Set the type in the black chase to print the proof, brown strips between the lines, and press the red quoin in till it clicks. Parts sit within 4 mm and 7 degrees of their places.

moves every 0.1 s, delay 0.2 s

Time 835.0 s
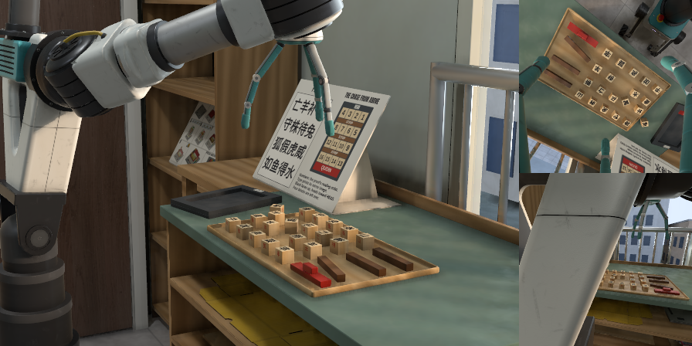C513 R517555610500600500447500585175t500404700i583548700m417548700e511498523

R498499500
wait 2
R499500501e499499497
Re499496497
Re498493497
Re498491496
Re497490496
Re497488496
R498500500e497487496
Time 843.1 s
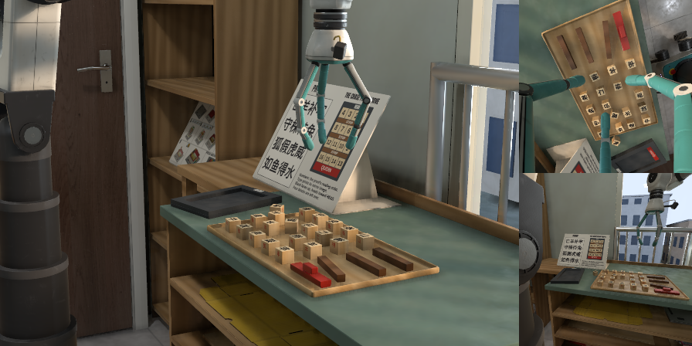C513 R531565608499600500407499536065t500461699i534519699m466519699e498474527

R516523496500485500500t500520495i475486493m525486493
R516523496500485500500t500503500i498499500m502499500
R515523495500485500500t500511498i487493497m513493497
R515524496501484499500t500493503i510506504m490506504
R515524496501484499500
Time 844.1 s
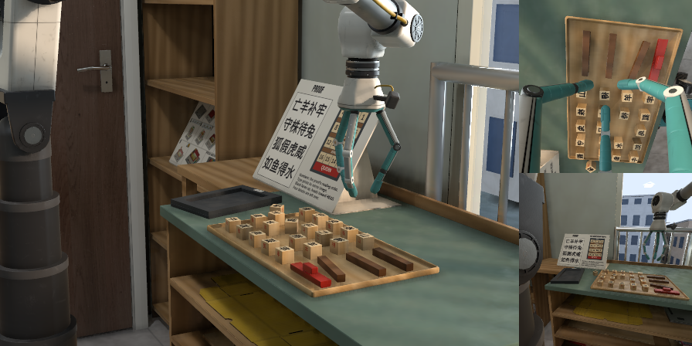C513 R545586605500600500400500492041t500473699i523514699m477514699e502480533

R516526496500485500500
R516526496500485500500
R515527495500485500500
R515525495500485499500
R514524496501486499500
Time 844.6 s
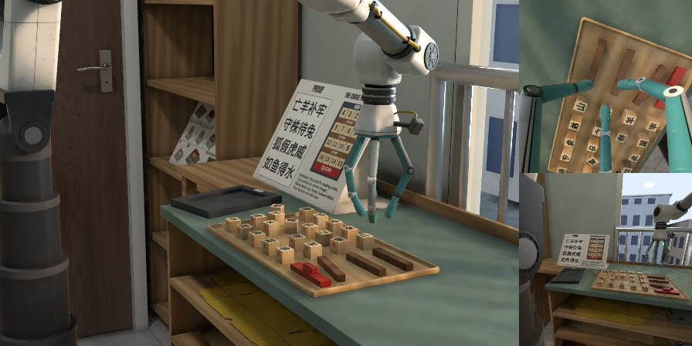C513 R553597603499600500404499471042t500473699i524514699m476514699e505484538

R511521497500489499500
R508517498500492499500
R504510499500495499500
hold
hold
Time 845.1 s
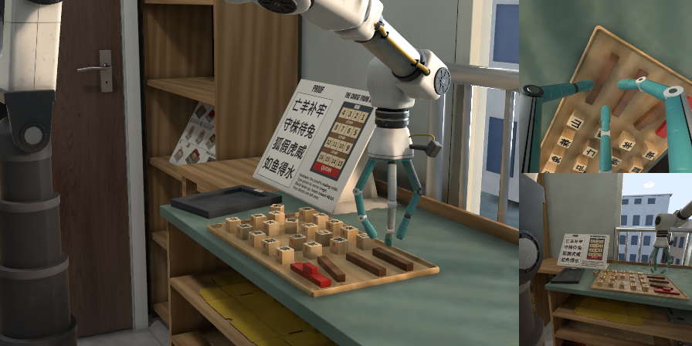C513 R558607601500600500411500455042t500473699i524514699m476514699e507490542

hold
hold
R502501499500499500500
R504503497
R504507498
R502510499t500503500i498499500m502499500
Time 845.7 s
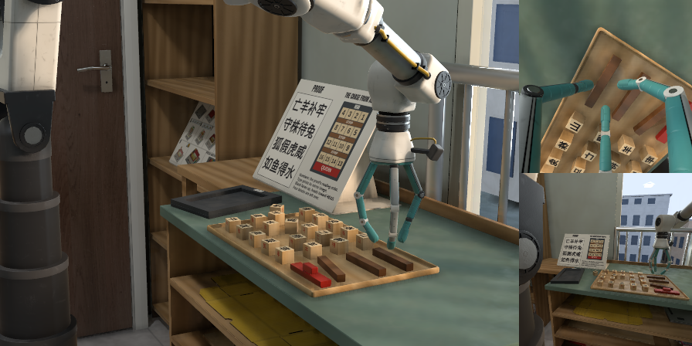C513 R559608601500600500412500453042t500473699i524514699m476514699e507490542

R500512499t500505500i496498500m504498500
R498513500t500505500
R498511500t500505500i496498500m504498500
R498509501t500505500i496497500m504497500
Rt500505500i496497500m504497500
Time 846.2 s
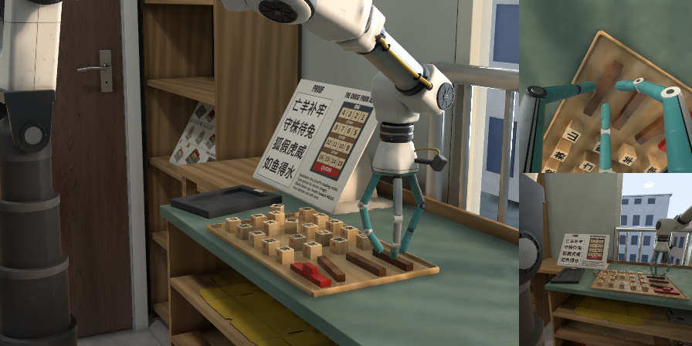C513 R560613600500600500412500453033t500478699i520512699m480512699e507493544

Rt500505500i496497500m504497500
Rt500505500i496498500m504498500
Rt500499500i496497500m500501500
Rt500499500i496497500m499500500
Ri495496500
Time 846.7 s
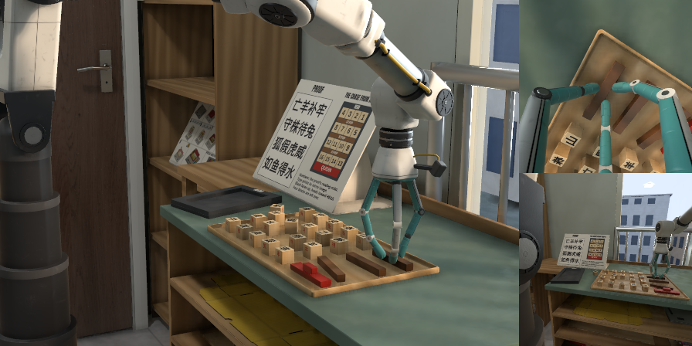C513 R560615600500600500412500453022t500483700i515510700m485509700e508494545

Rt500503499i499499499m501499499
Rt500507498i496497498m506496498
hold
Ri496496498
Rt500505499i497495499m501497500
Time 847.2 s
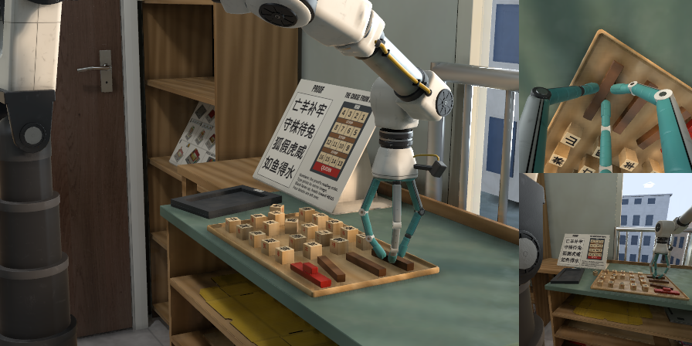C513 R560615600500600500412500453019t500483700i512508699m486509699e508494545

Ri497496498m502497499
R499495500i497496499
R499488500
R499479500
R498470500
R495469507e498486494
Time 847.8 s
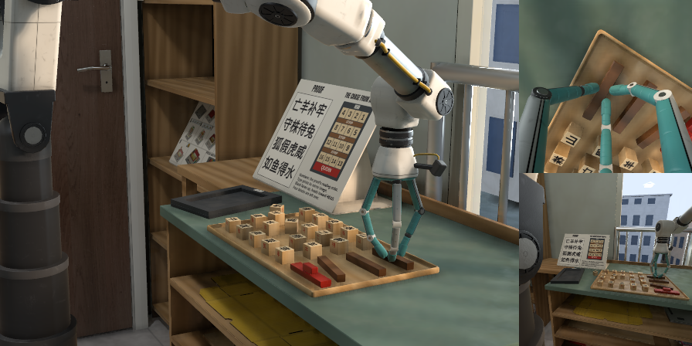C513 R560614600500600500412500453017t500483700i510508699m488508698e508494545

R487475517500499500500e502488502
R478483533501498501500e505490511
R469489549501497501500e507494518
R463491559501497501500
R459493564501497500500
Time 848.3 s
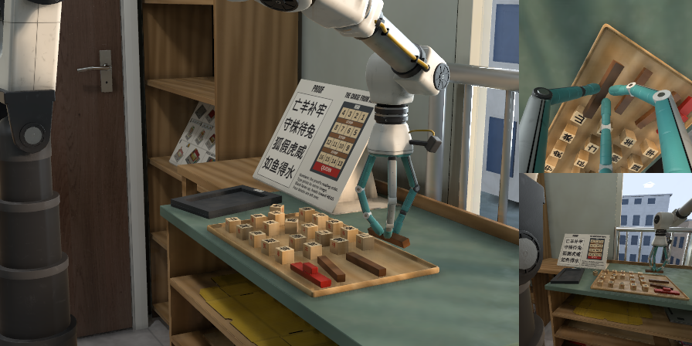C513 R557604605500600501412500452015t500484700i509507699m489508698e507488543

R458494564501497500500
R458495564502497501500
R458496564502497501500e510500542
R458497565502496501500
R458497565
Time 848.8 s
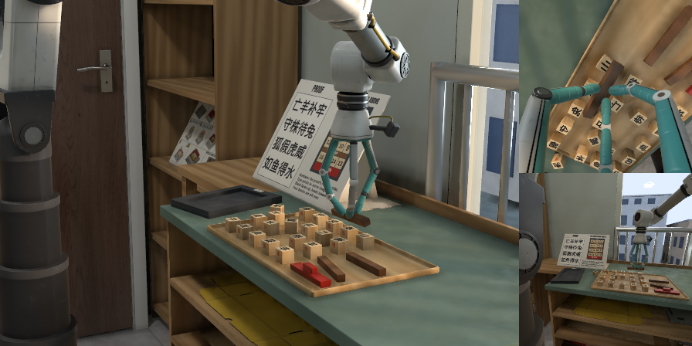C513 R541602630499600502414501448015t500484700i509507699m489508698e512487556

R458497565502497500500
R458498564502497500500
R458499565502496500500
R458499565502496501500
R458500565502497501500e495506557
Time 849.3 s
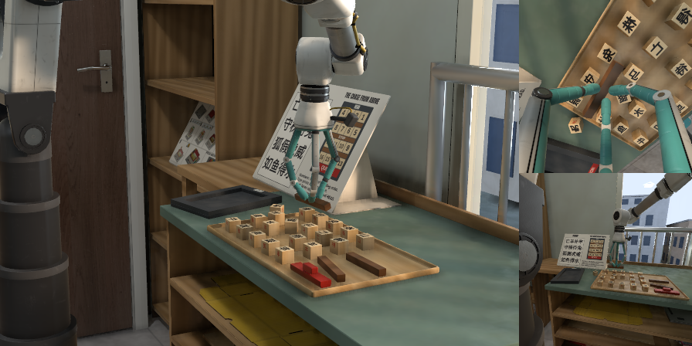C513 R525601657499600504417501445015t500484700i509507699m489508698e515487576

R458500565502497500500
R458501564502497500500
R458502564502497500500
R459503564502497500500
R460503563502497500500
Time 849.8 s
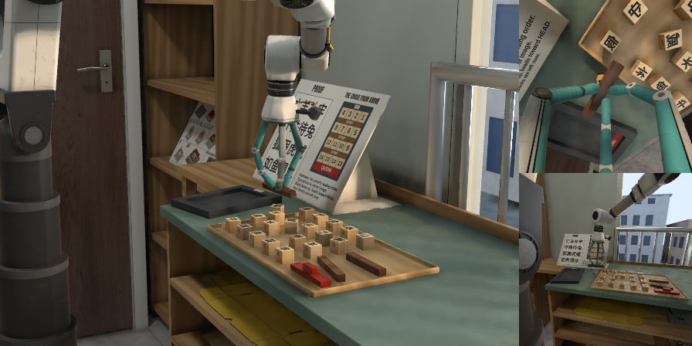C513 R507601685497600506420502440015t500484700i509507699m489508698e512489600

R461504560502497500500
R465505552502497500500
R472505542
R481505528
R490503515501499500500
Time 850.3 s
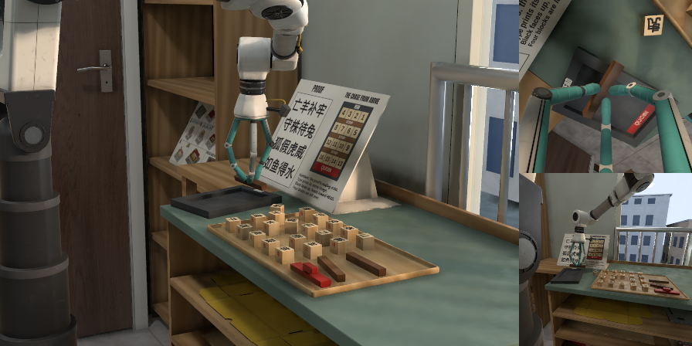C513 R492603710496600508422502437015t500484700i509507699m489508698e504495623

hold
hold
R498499500
hold
R499499500
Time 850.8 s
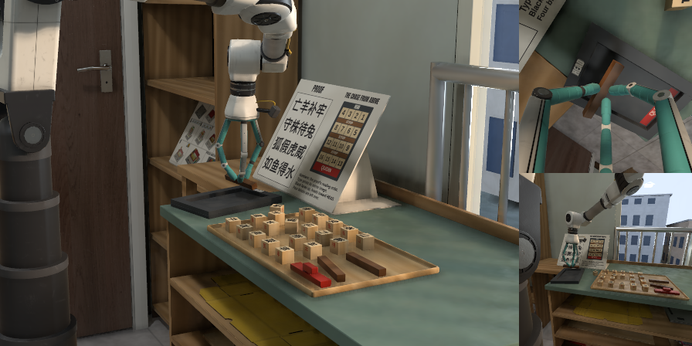C513 R487605718496600509423503436015t500484700i509507699m489508698e500498629

R502500500498499501500
R505502500
R504504501498498501500
R502506501499499501500
R500507501
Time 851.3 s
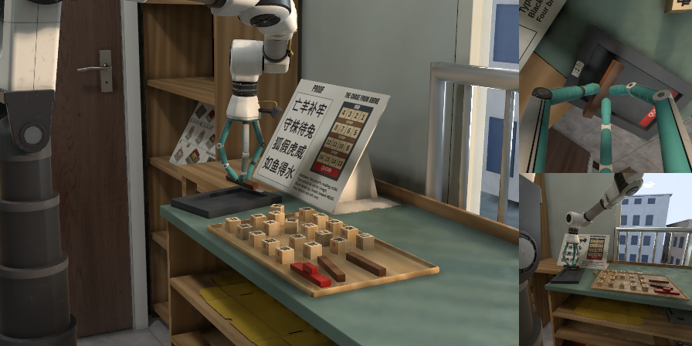C513 R488606717495600507424501435015t500484700i509507699m489508698e499498630

R499509500
R500507499
R501505497499500499500
R501503498498500498500
R499503499497500497500
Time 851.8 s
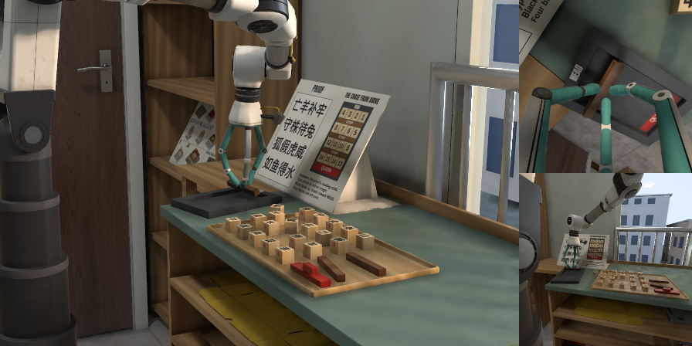C513 R489609717494600507424500435015t500484700i509507699m489508698e498501631

R497504502496500496500
R496504503495500496500i498497499m502498500
R497503502496500496500t500501499i501499499m499499500
R498502502497500497500t500496500i507502500m494502501
Rt500491501i511505501m490505502
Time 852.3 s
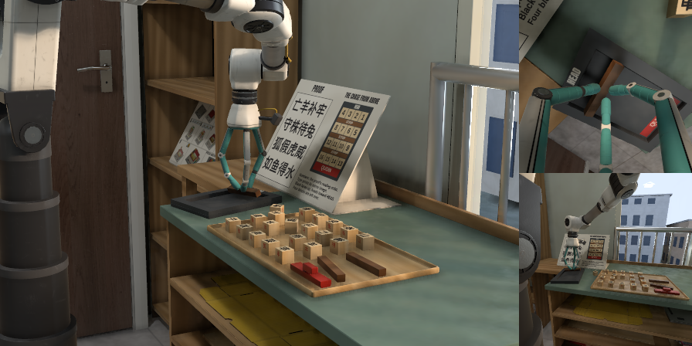C513 R489611717498600502424500435013t500485699i509507699m490506698e496501634

Rm491505501
hold
R498499500
hold
hold
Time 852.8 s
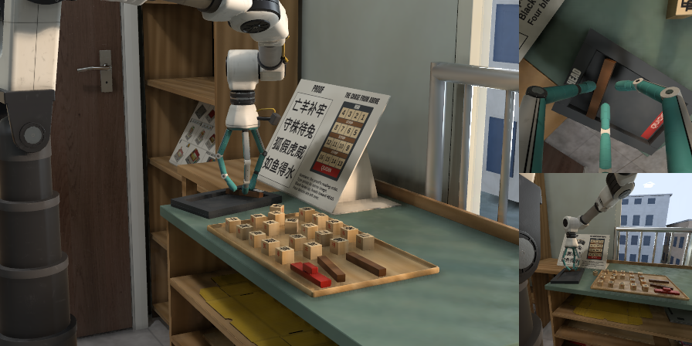C513 R489611717500600500424500435034t500477700i520512700m479512699e494501636

hold
R500498503496497503500t500497499i502501500m498501500
R501498505491493506500
R501498508487490508500t500498500
R501498509486489509500
R500499508488490508500
R500500505490492506500
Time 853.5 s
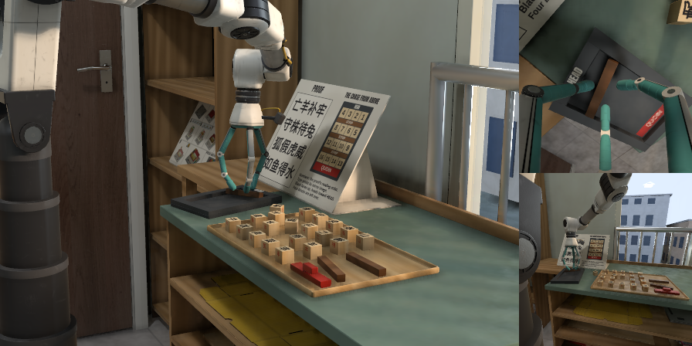C513 R489611718494599489430488430039t500474699i522513700m477513699e490505641

R500501503492494504500
R498500501494495503500e439524535
R496502499
R496503498t500505500i496497500m504498500e472517511
R498505497t500506500i495497500e487513503
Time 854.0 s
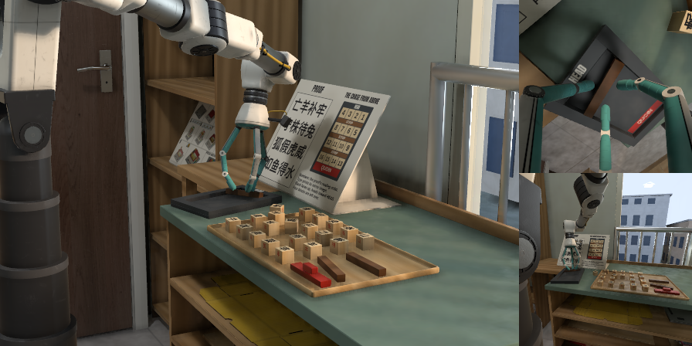C513 R489612719487596475439473425039t500474700i522513700m477513699e469514656

R498504498t500506500m504498500e489512502
Rt500506500i495497500m504498500e498506500
R498499498500500500500t500506500i495497500m504498500
Rt500506500i495497500m504498500
Rt500500499i500500499m504498500
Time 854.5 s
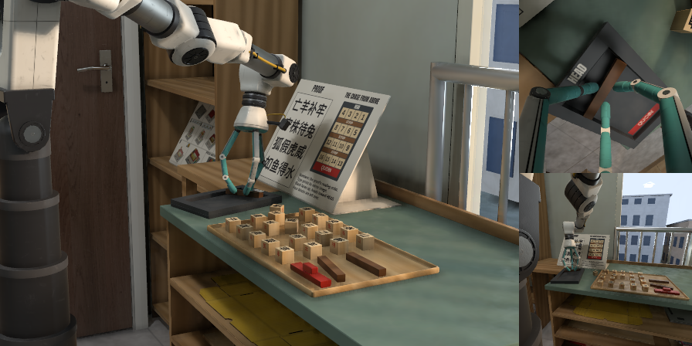C513 R489614719487596475440472425025t500482700i516509700m483510699e462518659

Rt500500499i501500499m504497500
Rm504497500
Rm504496500
Rt500504499i497497499m503497499
Rt500505499i495496499m504496498
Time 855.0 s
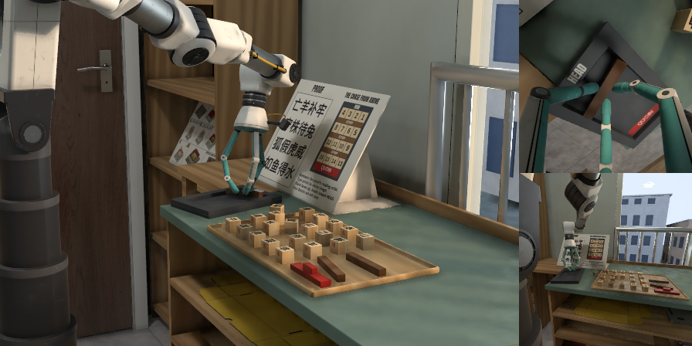C513 R489614719487596475440472425021t500482700i515509699m487509700e462519659

Rt500506499
Rt500506498
Rt500505498i500498499
Rm501496499
hold
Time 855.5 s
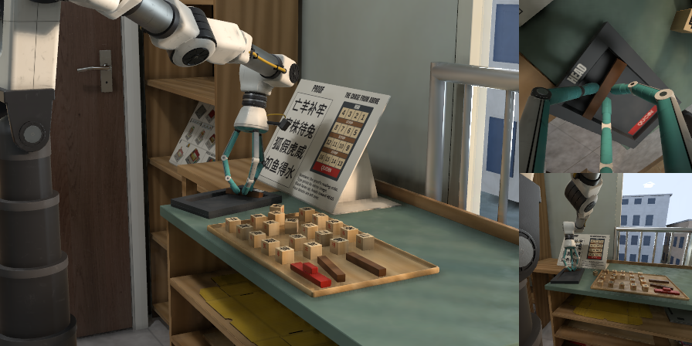C513 R489614719487596475440472425017t500483700i512508699m490508699e462519659

Ri500496500
hold
hold
R500501497501502498500m500495499e526484491
R498499497503503496500e545469483
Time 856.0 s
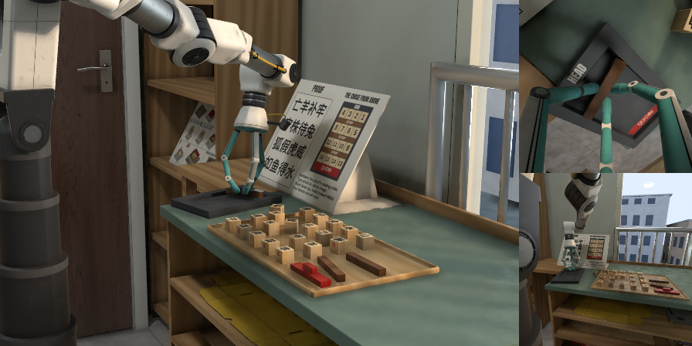C513 R489614719487596475440472425017t500482699i512508699m490508699e462519659

R498497496505504495500
R496496496507505493500
R494497496509507491500e541471473
R493497496511509489500e537475473
R492498497512510489500e531480474
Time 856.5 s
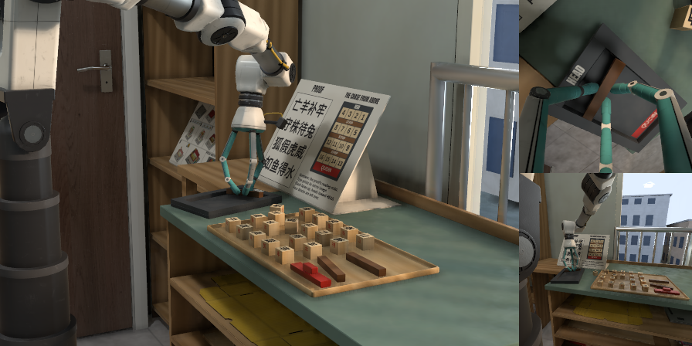C513 R489614719493598480435481427017t500482699i512507699m489507699e477508653

R494498498511508491500
R495501498508505496500
R498502499505502499500t500503500i500498500m500498500
R499503499503501501500t500501500i500499500m500499500
Rt500499500i501500500m499500500
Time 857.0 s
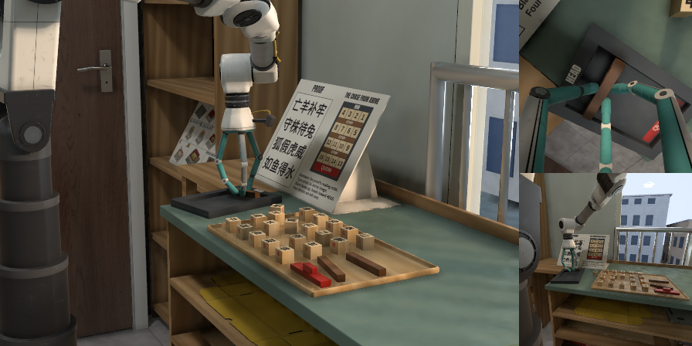C513 R488614718504600495426500433017t500482699i512507699m489507699e489499644

R498500500501500501500t500499499i502501500m498501500
Rt500498500i503501500m497501500
Rt500498500i503502500m497502500
Rt500495500i506503500m493504500
Rt500497500
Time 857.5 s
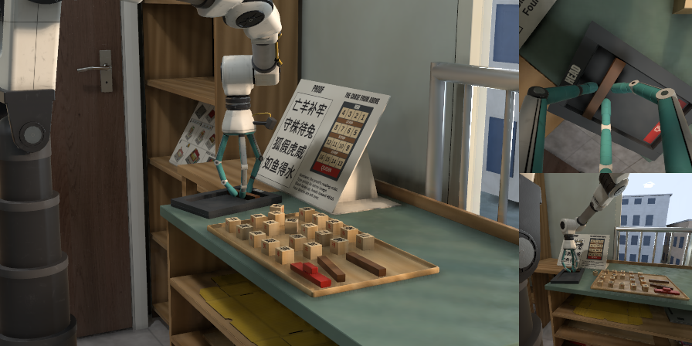C513 R487615718502600497426500433022t500480699i514508699m487508699e490499642

Rm495502500
Ri502501500
Rm499500500
hold
R499500500
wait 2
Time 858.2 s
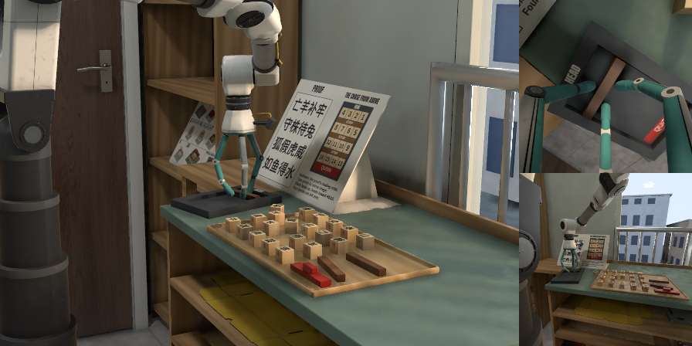C513 R487615718502600497426500433034t500476700i520512699m480512699e490499642

hold
R499487500
R500477498t500497500i503502500m497502500
R506475487500501500500m496502500
R512482472500502500500t500497500
R521489453500503500500
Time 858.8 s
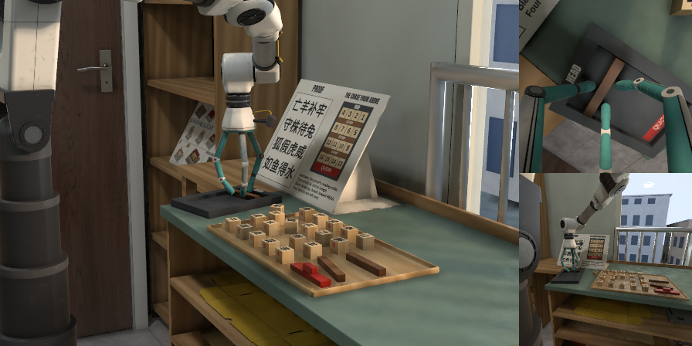C513 R488612718502600497426500433035t500476700i521512699m480512699e491497641

R529492438500503500500
R533494428500504501500
R533495424500504501500
R533496424500505501500
R533496425500504501500e524495427
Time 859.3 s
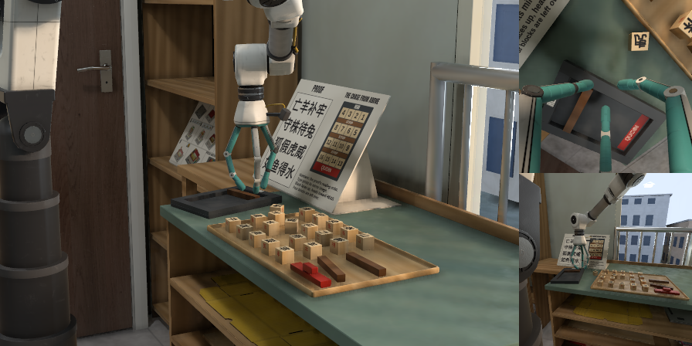C513 R497607699503600498423501436042t500473700i523514699m476514699e504488624

R534497425500504501500e519497425
R534498424500504501500e514498425
R534498425500505500500e509506423
R533499425500505500500e503508421
R533499424500505500500
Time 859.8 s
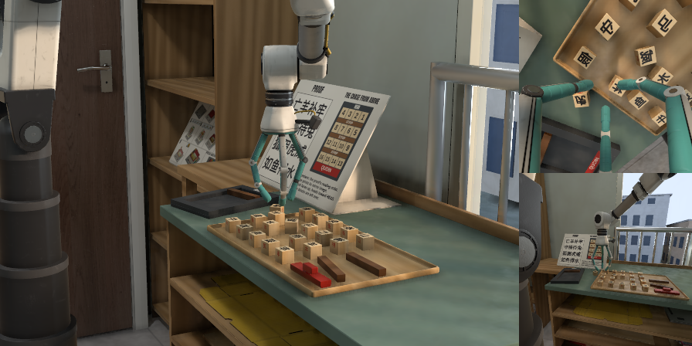C513 R512606668501600499419500441042t500473700i523514699m476514699e514484594

R534499424500504500500
R534500424500504500500
R534501425500504501500e486508434
R534501425500505501500e482510435
R533502425500505500500
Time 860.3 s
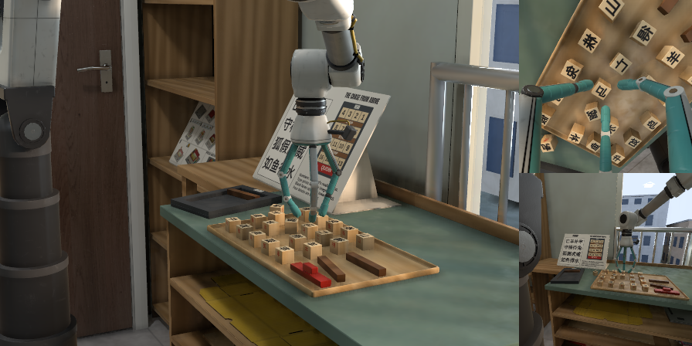C513 R526606636501600500416501446042t500473700i523514699m476514699e513486562

R532502428500504500500
R530503433500504500500
R524503445
R518503458
R510502475499501499500
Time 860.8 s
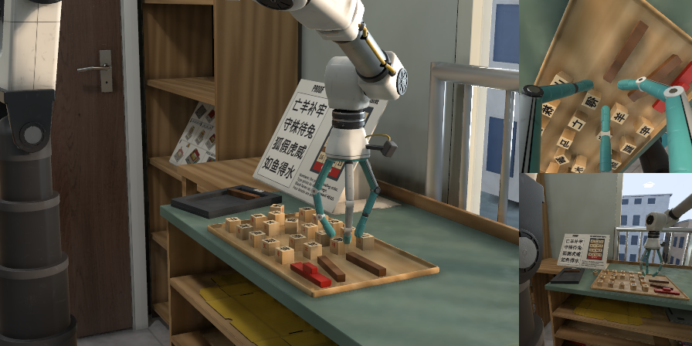C513 R541608605500600500412500452042t500473700i523514699m476514699e505489538

hold
hold
hold
R499499500500500500500
hold
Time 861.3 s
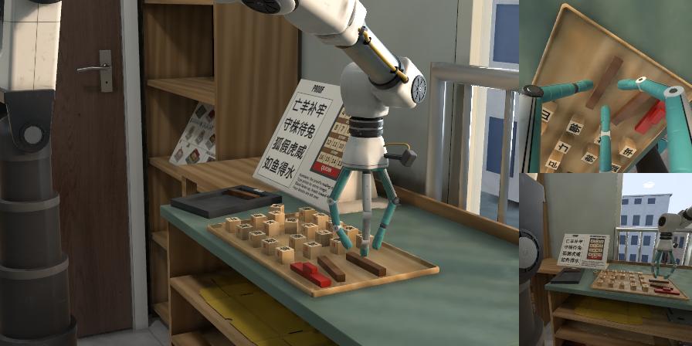C513 R546609594500600500411500453042t500473700i523514699m476514699e502489532

hold
hold
R499505500500501500500
R499511499t500503500i498499500m502499500
R499515499t500505500i496498500m504498500
R499515500t500505500
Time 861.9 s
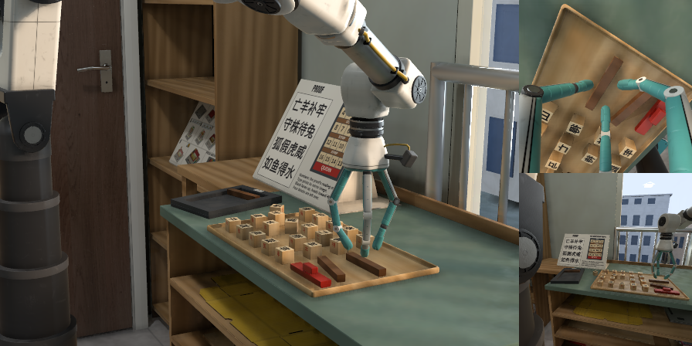C513 R546609594500600500411500454042t500473700i523514699m476514699e502490532

R498512500t500505500i497498500m503498500
R499509501t500505500i497498500m503498500
Rt500505500i497498500m503498500
R498502500t500505500i497498500m503498500
Rt500505500i497498500m503498500
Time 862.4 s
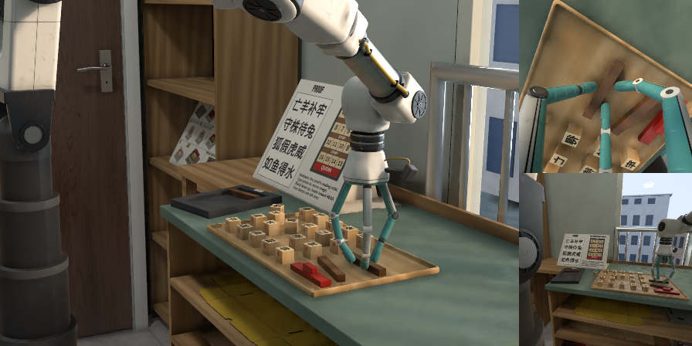C513 R546616594500600500411500454030t500480700i519511699m481511699e503492534

Rt500501500i497498501m503498501
Ri501500500m504498500
Rt500499499m504497500
Rm505496500
hold
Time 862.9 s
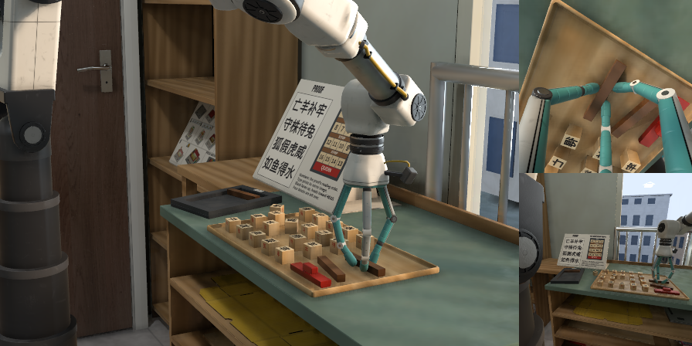C513 R546616594500600500411500454023t500483700i516510700m485510700e503493534

Rt500504499i496498499m502498499
Rt500506499i494497499m503497498
Rt500507499
Rt500505499i498497499
Ri500497500m502496499
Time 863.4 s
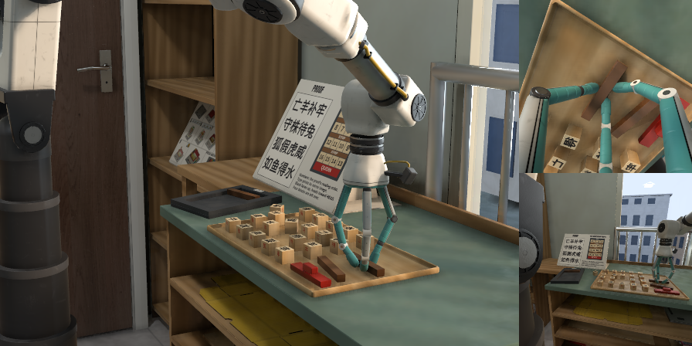C513 R546616594500600500411500454020t500483699i515510699m488508700e503493534

Rm502495498
R498498501
hold
hold
Ri500497499m501495499
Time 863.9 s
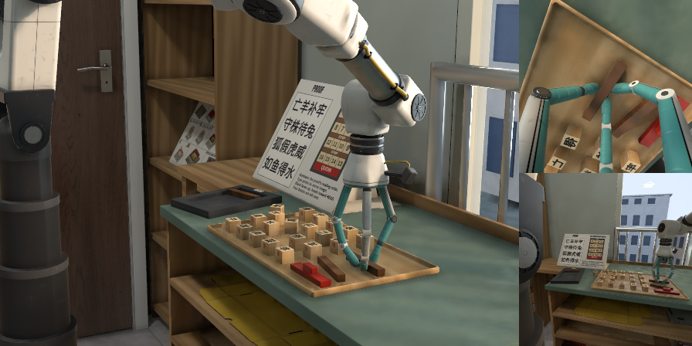C513 R546616594500600500411500454018t500483700i514509699m489508699e503493534

R499498501
hold
hold
R498491500
R498484500
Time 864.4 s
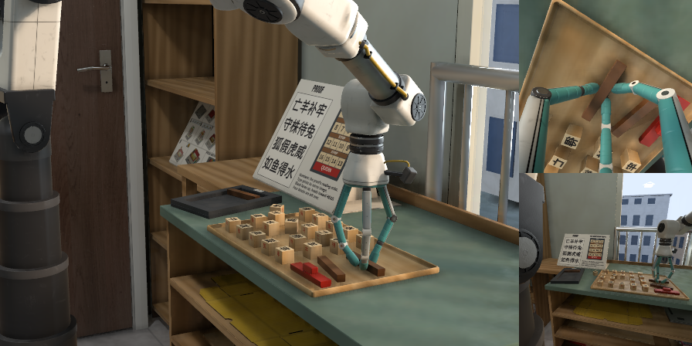C513 R546616594500600500411500454018t500483700i514509699m489508699e503493534

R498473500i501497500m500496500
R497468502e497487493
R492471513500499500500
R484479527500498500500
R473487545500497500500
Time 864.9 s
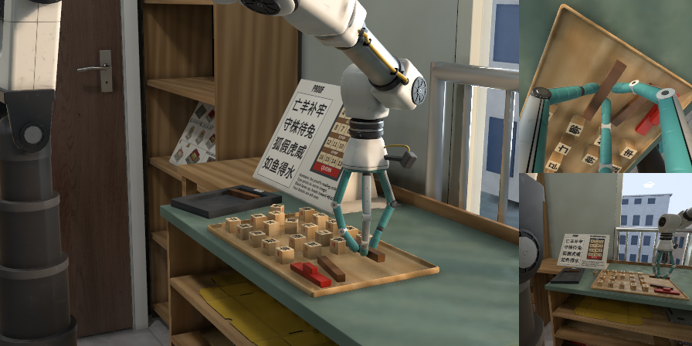C513 R546608594500600500411500454019t500483700i514509699m488508699e502490532

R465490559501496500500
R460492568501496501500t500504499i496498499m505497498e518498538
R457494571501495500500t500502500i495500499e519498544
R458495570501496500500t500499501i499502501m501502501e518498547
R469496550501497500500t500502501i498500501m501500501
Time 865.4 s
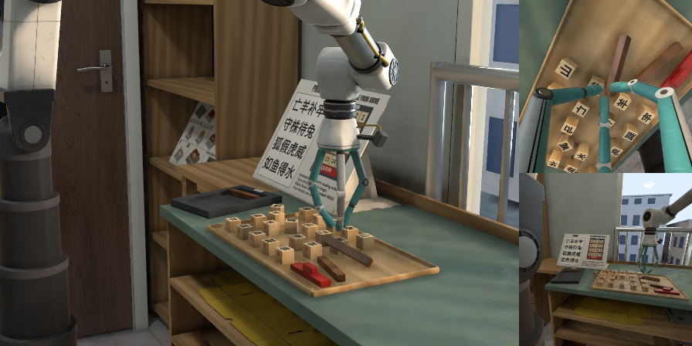C513 R534603615500600501413500450011t500488698i513506698m491504698e506487540

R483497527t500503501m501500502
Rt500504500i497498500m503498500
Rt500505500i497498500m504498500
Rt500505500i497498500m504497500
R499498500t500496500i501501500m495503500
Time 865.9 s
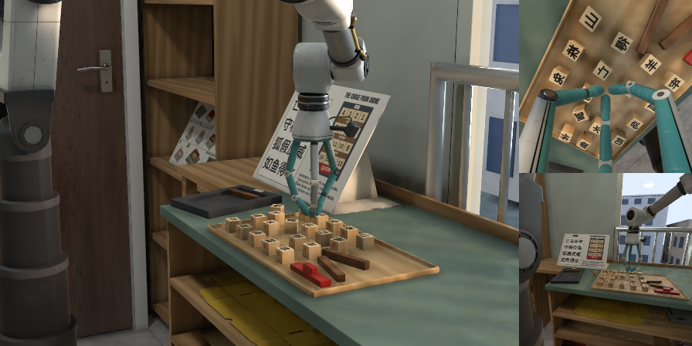C513 R525603631500600502415501447005t500491699i510506699m493504699e511486553

R497495501t500489500i507504500m490506500
R495491501t500483500i512507501m485508500
R493487501t500482500i515509500m484509500
R492485501499500500500t500483500i516509500m484509500
R491484501t500487500i513507500m488507500
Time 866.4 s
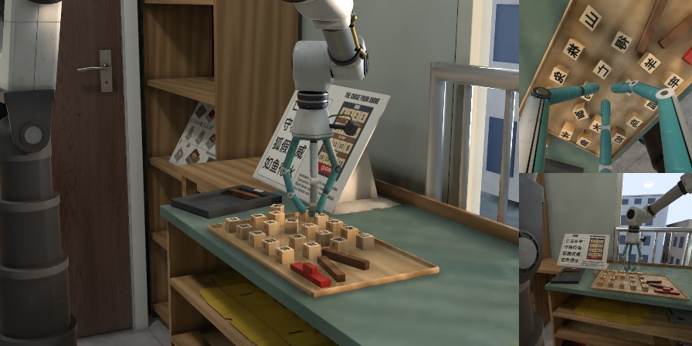C513 R524601631500600502415501447026t500480700i516510700m483510700e511486552

R491484501
R491484502
R490484501499500500500
R490485502
R490485502
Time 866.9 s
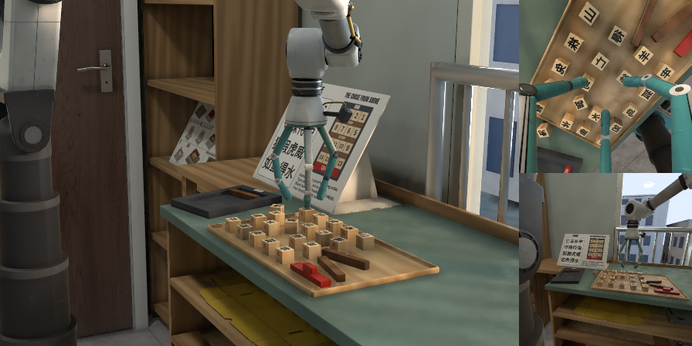C513 R521595631500600501415500447059t500464700i531518700m469518700e510483551

R491486502
R492488501
R492491501499500500500
R494494501
R496496501
